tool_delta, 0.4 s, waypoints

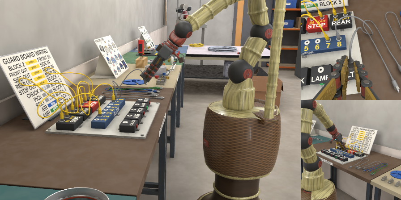R -12 309 1552, -59 80 11, 22 3 97, 12. Base. Camera 1322, 0 27 96, 100 -1 0

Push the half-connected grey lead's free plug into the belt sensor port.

R498483513502523494488 B500500500
